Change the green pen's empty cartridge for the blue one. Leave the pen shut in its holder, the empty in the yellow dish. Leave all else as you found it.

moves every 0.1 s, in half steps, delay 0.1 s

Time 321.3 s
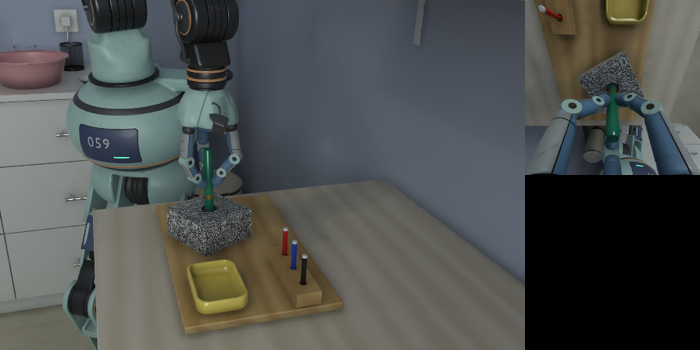C522 R479580448500600500403500523009t500488646i510507647m488506646e446458500

R500502500500534500500i477485483m523488485
R500502500500540500500i477485483m522488485
R500502500502538501500t500516491i479487486m518489488
R500502500502524501500t500518490i477486484m520488486
R500502500500508500500t500519489i476486483m521487485
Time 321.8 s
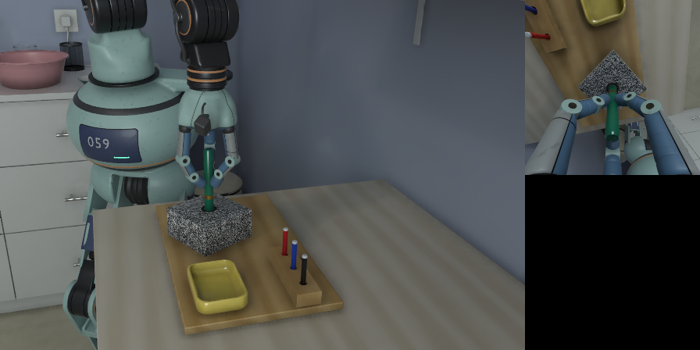C522 R479580448500600500414500550009t500488646i511505646m489507645e446458500

hold
hold
Rt500524484i469483475m527483478
Rt500526483i468482473m528482476
Rm529482476
hold
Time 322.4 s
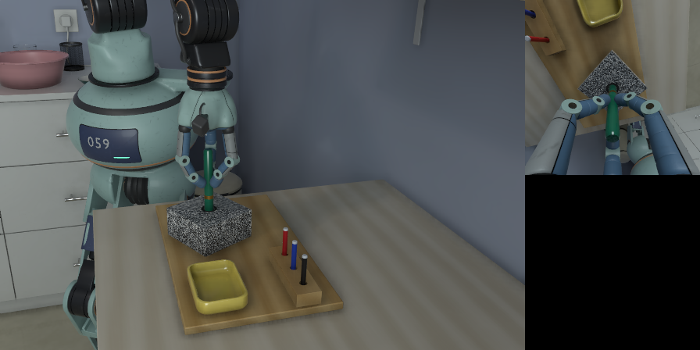C522 R479580447500600500414500552008t500488646i511506646m490507645e446458500

hold
R499502502500510500500t500523486i470484477m526483480
R500502500500522500500t500521487i472485479m523485482
R500502500500526500500t500520489i474486481m522485484
R499502502500524500500t500519489i475486482m521486485
R499502502500514500500t500518490i476487483m520486486
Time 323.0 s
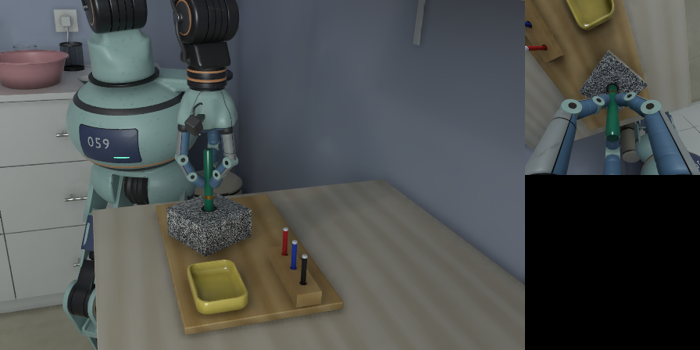C522 R479580447500600500422500562008t500488646i511506646m490507645e446458500

R500502500i476487484
Rt500517490i477488484m519487487
hold
Rt500520488i474486480m522485483
R500504500500490500500t500526483i467482472m529481475
